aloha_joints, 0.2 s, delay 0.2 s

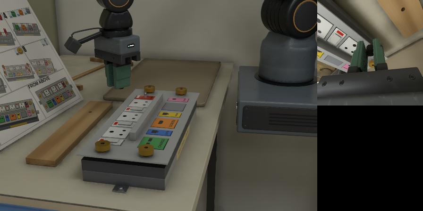R joints -32 27 104 0 49 -22, 442 237 101, 0 0 -100, 80 -60 0, 15. Torso joints 475. Base. Camera 189 1116 381, 17 -92 -35, -98 -18 -1
[-0.553, 0.466, 1.822, 0.006, 0.854, -0.382, 0.16, 0.475, 0.000, 0.000, 0.000]

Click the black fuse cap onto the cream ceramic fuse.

[-0.570, 0.343, 2.038, 0.008, 0.764, -0.515, 0.00, 0.475, 0.000, 0.000, 0.000]
